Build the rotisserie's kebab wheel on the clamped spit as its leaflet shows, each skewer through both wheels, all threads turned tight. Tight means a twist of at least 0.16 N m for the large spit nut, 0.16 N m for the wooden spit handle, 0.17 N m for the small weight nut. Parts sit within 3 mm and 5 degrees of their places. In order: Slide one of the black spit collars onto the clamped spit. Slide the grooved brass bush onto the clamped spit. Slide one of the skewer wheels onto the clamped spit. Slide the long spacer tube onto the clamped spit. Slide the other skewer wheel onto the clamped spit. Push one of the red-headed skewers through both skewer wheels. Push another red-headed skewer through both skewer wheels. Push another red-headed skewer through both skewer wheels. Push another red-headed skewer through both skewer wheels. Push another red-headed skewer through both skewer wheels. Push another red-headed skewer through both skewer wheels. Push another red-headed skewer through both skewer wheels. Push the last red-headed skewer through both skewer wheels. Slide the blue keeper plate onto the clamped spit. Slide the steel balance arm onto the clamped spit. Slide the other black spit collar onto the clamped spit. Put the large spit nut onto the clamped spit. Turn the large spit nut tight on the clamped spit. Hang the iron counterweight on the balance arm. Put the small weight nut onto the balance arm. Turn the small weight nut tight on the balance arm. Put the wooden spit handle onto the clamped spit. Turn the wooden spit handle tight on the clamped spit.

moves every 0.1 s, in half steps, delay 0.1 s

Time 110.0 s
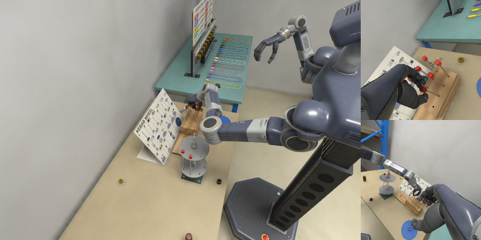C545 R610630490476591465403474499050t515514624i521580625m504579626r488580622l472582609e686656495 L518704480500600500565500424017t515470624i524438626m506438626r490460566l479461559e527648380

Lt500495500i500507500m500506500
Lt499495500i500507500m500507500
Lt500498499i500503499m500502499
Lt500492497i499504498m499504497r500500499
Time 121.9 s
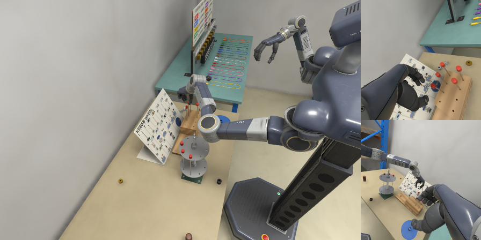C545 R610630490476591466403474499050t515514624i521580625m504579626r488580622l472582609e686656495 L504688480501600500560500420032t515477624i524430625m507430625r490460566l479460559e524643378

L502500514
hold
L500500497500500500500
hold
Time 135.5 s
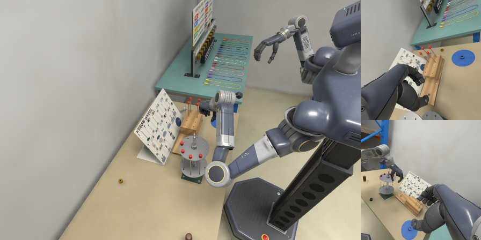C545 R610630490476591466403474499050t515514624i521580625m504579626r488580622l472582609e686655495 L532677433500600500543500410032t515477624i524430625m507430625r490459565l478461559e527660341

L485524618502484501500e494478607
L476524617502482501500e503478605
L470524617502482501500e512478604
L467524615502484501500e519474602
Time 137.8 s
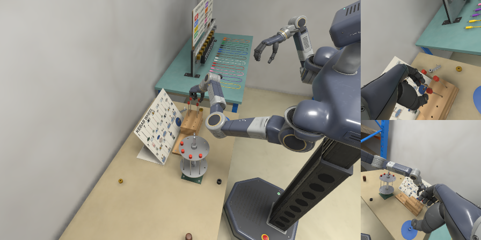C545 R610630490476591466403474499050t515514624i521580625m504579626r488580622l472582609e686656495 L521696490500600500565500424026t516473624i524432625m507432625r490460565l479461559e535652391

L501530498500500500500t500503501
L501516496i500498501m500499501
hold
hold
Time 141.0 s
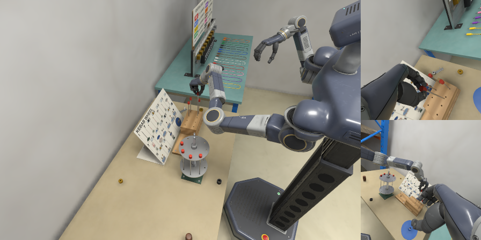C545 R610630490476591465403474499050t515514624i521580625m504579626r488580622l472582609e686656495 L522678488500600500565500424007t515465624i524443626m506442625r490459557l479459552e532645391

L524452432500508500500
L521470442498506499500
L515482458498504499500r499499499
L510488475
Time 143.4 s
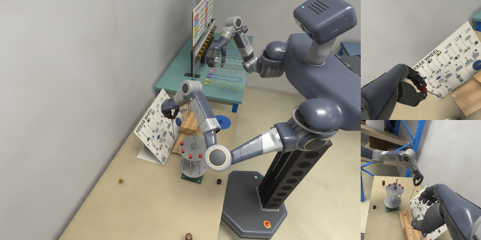C545 R545630481497591458417474451050t515514624i521580625m504579626r488580622l472582609e609655524 L482668425500600500592499461007t515465624i524443626m506442625r490458556l478458551e528645344

hold
hold
hold
L514484501500502500500
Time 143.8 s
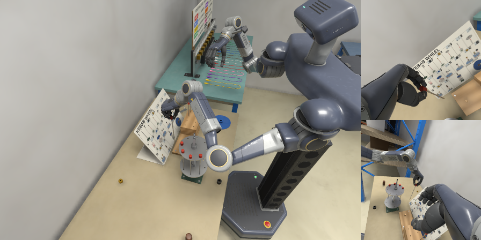C545 R545630481497591458417474450050t515514624i521580625m504579626r488580622l472582609e608656524 L482668425500600500592500462007t515465624i524443626m506442625r490458556l478458551e528645344

L532464502500504500500
L547444502500504500500
L560432502500506500500
L571424498500510500500
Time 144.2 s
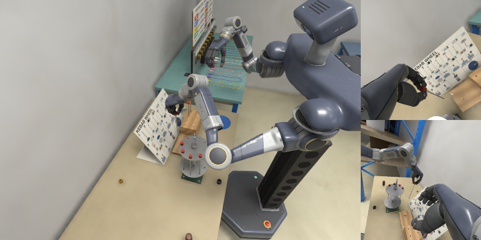C545 R545630481497591458417474450050t515514624i521580625m504579626r488580622l472582609e608656524 L489659426500600500591500459007t515465624i524443626m506442625r490458556l478458551e527643345

L576422489500510500500e491462498
L577430467500510500500e494460482
L578442444500510500500e499456453
L568464421501510498500e511452416
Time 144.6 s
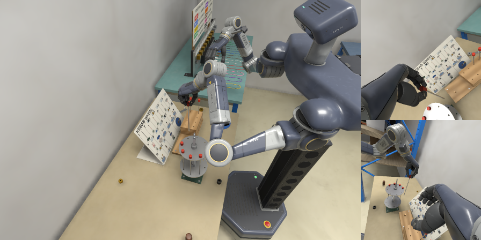C545 R545630482497591458417474451050t515514624i521580625m504579626r488580622l472582609e608656524 L506644421499600500588501452007t515465624i524443626m506442625r490458556l478458551e525635343

L558484405500510497500e525458389
L546496407500508497500e535472392
L538498420500506497500e538484408
L531500438498506499500e534496432
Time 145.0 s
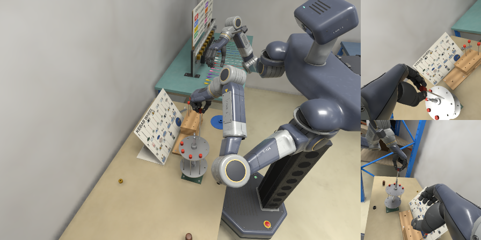C545 R545630481497591458417474450050t515514624i521580625m504579626r488580622l472582609e608656524 L517640403499600500585501447007t515465624i524443626m506442625r490458556l478458551e530627322

L525500453e527504450
L517500462498504499500
L514498470i498510496r500499500
L509498482501502498500
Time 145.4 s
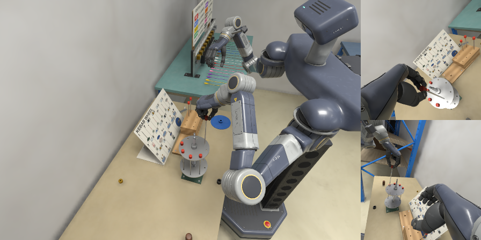C545 R545630481497591458417474451050t515514624i521580625m504579626r488580622l472582609e608656524 L522640393500600500583500444007t515465624i524443626m506442625r490458556l478458551e536627310

hold
L502500497
hold
hold
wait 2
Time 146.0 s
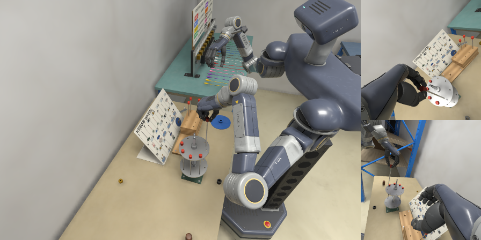C545 R545630481497591458417474450050t515514624i521580625m504579626r488580622l472582609e608656524 L522640391500600500582500443007t515465624i524443625m506442625r490457556l478458551e538629309

L504500498
hold
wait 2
L502502497
L505506497
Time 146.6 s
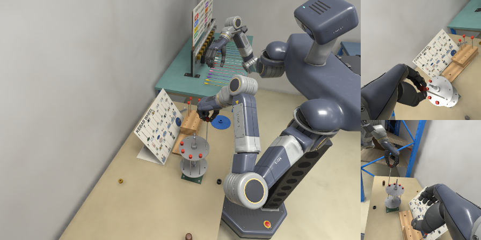C545 R545630481497591458417474450050t515514624i521580625m504579626r488580622l472582609e608656524 L523641391500600500582500443007t515465624i524443625m506442625r490457556l478458551e538629309

L508508496500500503500
L508508496502500504500
L508508496
L508508496502500501500
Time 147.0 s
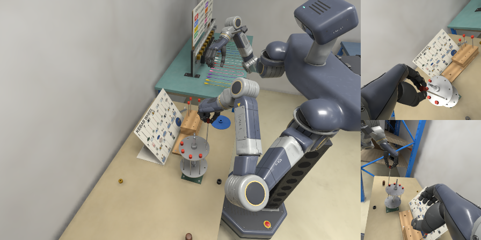C545 R545630481497591458417474450050t515514624i521580625m504579626r488580622l472582609e608656524 L524643391499600501582502443007t515465624i524443625m506442625r490457556l478458551e538630308

L507508495
L507510495500500503500
L505510497
L504510498
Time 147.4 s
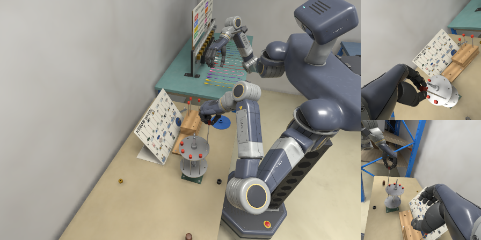C545 R545630481497591458417474450050t515514624i521580625m504579626r488580622l472582609e608656524 L525645390497600501582503443007t515465624i524443625m506442625r490457556l478458551e540632307

L503510500
L501510498
L501510498
L504510498
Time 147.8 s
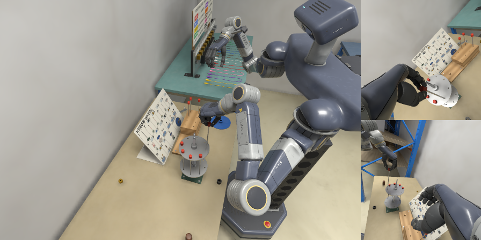C545 R545630481497591458417474450050t515514624i521580625m504579626r488580622l472582609e608656524 L524647391497600501582503443007t515465624i524443625m506442625r490457556l478458551e540634306

L504510498
L501510498
hold
hold
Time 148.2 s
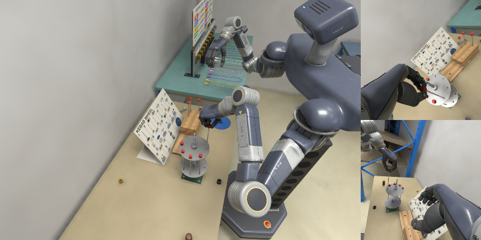C545 R545630481497591458417474450050t515514624i521580625m504579626r488580622l472582609e608656524 L525650391497600501582503443007t515465624i524443625m506442625r490457556l478458551e541636306

L502502497
L502518497
L501536498
L501552498
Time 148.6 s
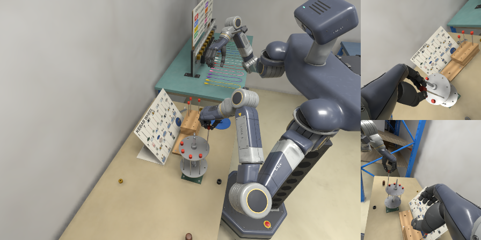C545 R545630481497591458417474450050t515514624i521580625m504579626r488580622l472582609e608656524 L524654390497600501582503443007t515465624i524443625m506442625r490457556l478458551e543640305

L502564497e530544485
L504570498e534544483
L503570500e534546489
L503566500e534544489
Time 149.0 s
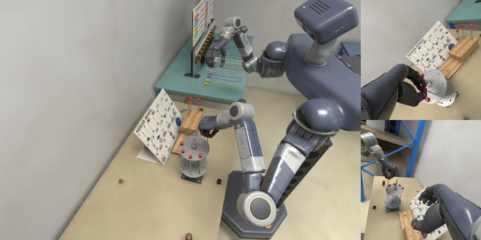C545 R545630481497591458417474450050t515514624i521580625m504579626r488580622l472582609e608656524 L525667390497600501582503443007t515465624i524443625m506442625r490457556l478458551e548647303

L501560498e535538492
L501546498e526528493
L502530497
L502514497
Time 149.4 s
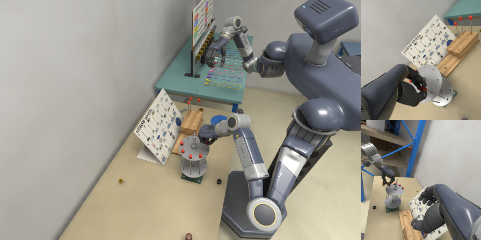C545 R545630481497591458417474450050t515514624i521580625m504579626r488580622l472582609e608656524 L524679390497600501582503443007t515465624i524443625m506442625r490457556l478458551e554655301

hold
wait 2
L503504500
L502508501
L502510501
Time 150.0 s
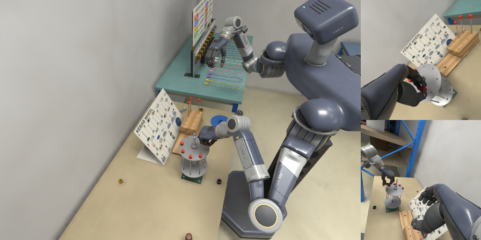C545 R545630481497591458417474450050t515514624i521580625m504579626r488580622l472582609e608656524 L525681390497600501582503443007t515465624i524443625m506442625r490457556l478458551e556657301

L503510500501500498500
L501510498
L501510498
L501510498
